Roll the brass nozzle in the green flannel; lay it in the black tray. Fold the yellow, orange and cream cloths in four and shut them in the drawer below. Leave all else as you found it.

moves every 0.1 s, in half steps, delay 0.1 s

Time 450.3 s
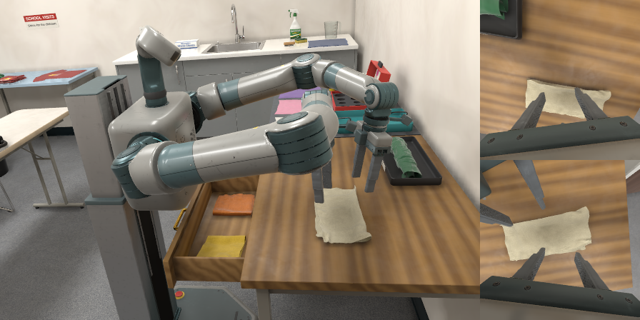C525 R548650499508600497462500407079e523573420 L577650507487599503513505401079e550580582

R493510535497466489500 L476510477494532494500
R496508527497468489500 L482508483493530496500e501504494
R498506520498472492500 L488504488495526497500
R497502512499482495500 L492502493497518498500
hold
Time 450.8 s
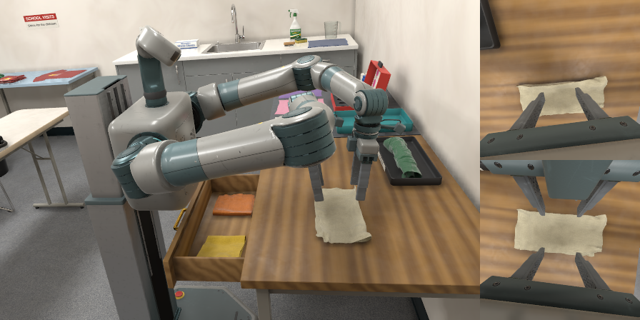C525 R547652505516599497484500401079e525573424 L573652502491600501491501400079e550580581

L497498501
hold
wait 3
R500498500
hold
hold
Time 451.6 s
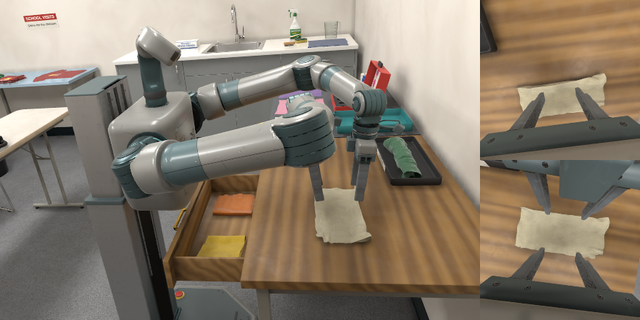C525 R547652505517599498487500401079e525573424 L573652502491600501487500401079e550580581

hold
R498502499 L497502501
R500508500 L497508501
R500514500 L497516501
R502520501 L497522501
R502528501 L496528500
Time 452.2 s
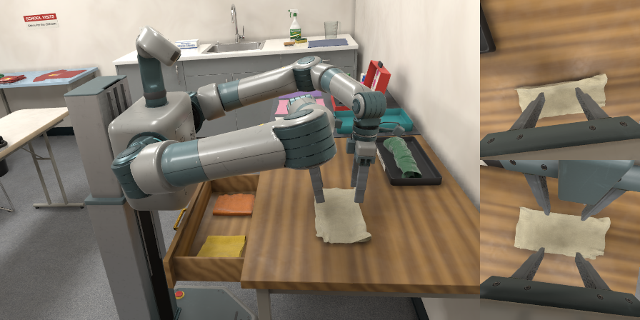C525 R547655505517599498487500401079e525575424 L573655502491600501487500401079e550582581

R502532501 L496532500
R503536499 L498536499
R503538499 L498538499
R503538499 L496538500
R500536500 L496534500
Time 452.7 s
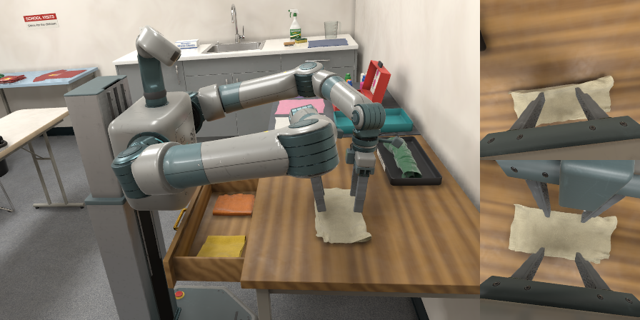C525 R548663505517599498487500401079e527580424 L573663502491600501487500401079e551587581

R500530500 L497530501e502516497
R500526500 L497528501
R500524500e503512502 L497524501
R500520500 L497520501
R497514501 L498514499
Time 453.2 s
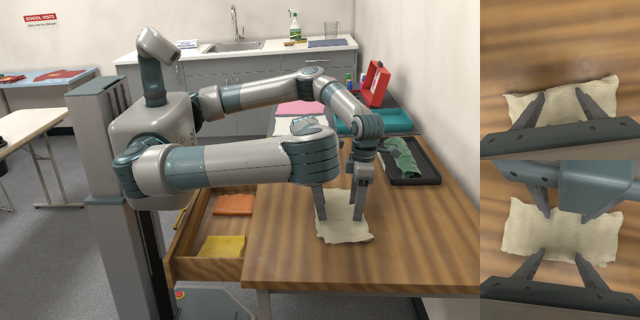C525 R549669505517599498487500401079e528584425 L572670502491600501487500401079e552590581

R497510501 L498510499
R497506501 L499508502
hold
hold
R497506501500500500495 L499508502500500500495
hold
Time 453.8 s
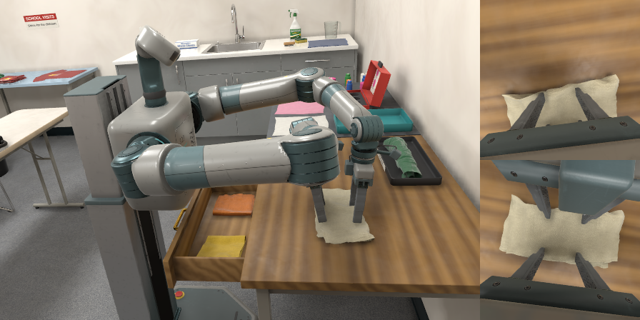C525 R549670505517598498487500401079e528584425 L572670502492600501487500401079e552590581

hold
R500506500499500502497 L499508502502500501497
hold
hold
R498506499500500500495 L499506502500500500496
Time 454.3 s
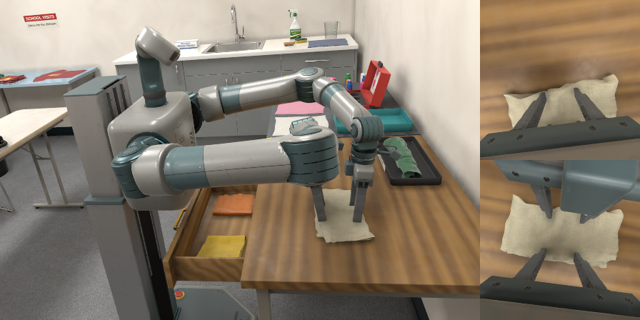C525 R549670505517599498487500401071e528584425 L572671502492600502487501401072e552590580

hold
R498506499 L497506501500500500497
hold
R498506499500500500493 L499506502499500502495
hold
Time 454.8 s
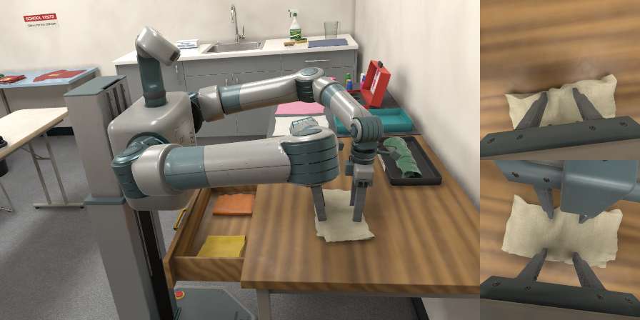C525 R549670505517599498487500401067e528584425 L572671502492600501487500401066e552590581

L499506502499500502497
hold
R498506499498500499493 L497506501500500500495
hold
hold
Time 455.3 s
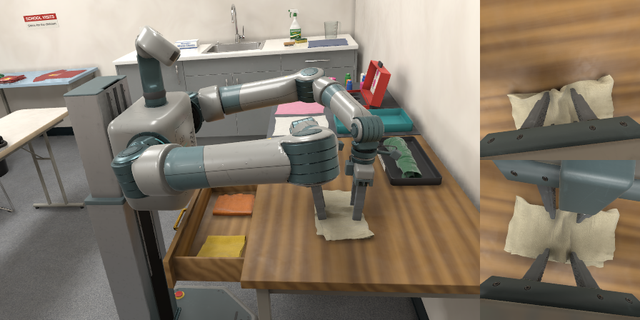C525 R549670505517598498487500401053e528584425 L572671502492600502487500401054e552590581

hold
R498506499500500500493 L497506501499500502493
hold
hold
hold
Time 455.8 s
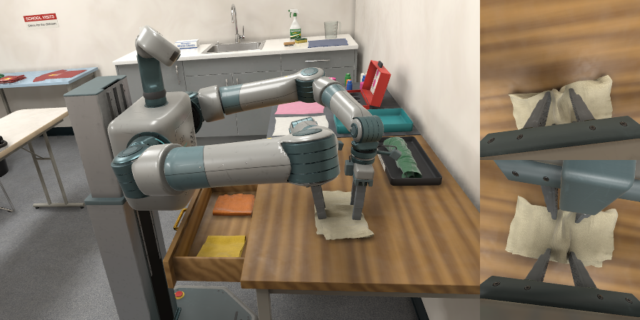C525 R549670505518598498487500401047e528584425 L572671502492600501487500401047e552590581

R498506499499500502493 L499506502500500500493
hold
hold
hold
R498506499500500500493 L497506501499500502493
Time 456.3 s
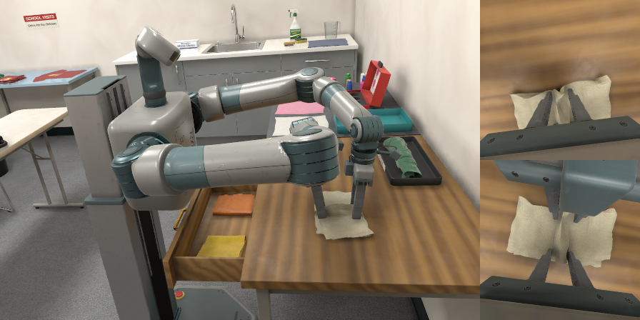C525 R549670505517599498487500401040e528584425 L572671502492600502487501401041e552590581

hold
hold
hold
R498506499500500500493 L498506499500500500493
hold
hold
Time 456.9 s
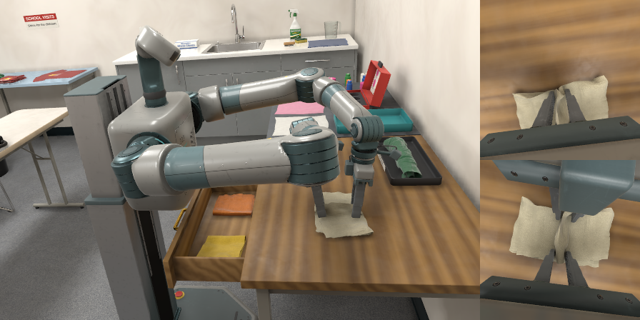C525 R549670505517598498487500401027e528584424 L572671502492600502487501401027e552590580

hold
R498506499500500500493 L499506502497500501493
hold
R498506499498500499497
hold
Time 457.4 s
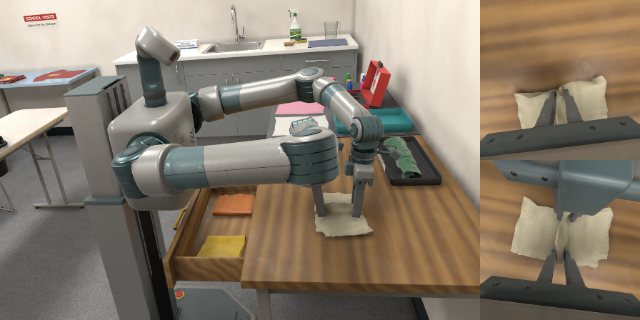C525 R549670505517598498487501401019e528584424 L572671502492600501487500401021e552591581

R498506499499500502494 L497506501500500500493
hold
hold
hold
R498506499500500500494 L498506499500500500494
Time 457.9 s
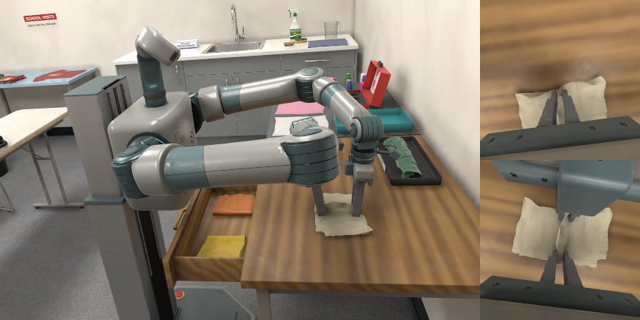C525 R549670505517599498488500401015e528584425 L572671502492600501487500401014e552591581

hold
hold
hold
R497506501500500500494 L497506501499500502500
hold
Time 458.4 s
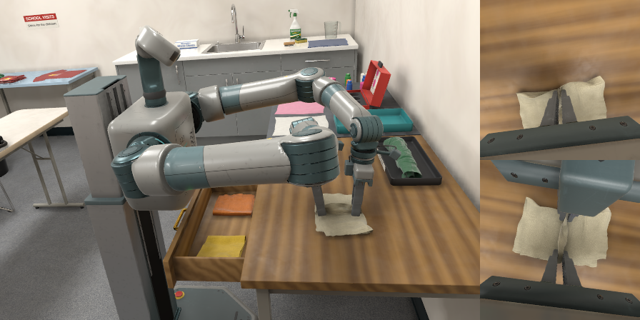C525 R549670505517598498488500401012e528584424 L572671502492600501487500401008e552590581

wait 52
R498504499
R498502499 L498504499
R498500499 L498500499
R497496501 L498498499
R497494501 L498496499
L499494502
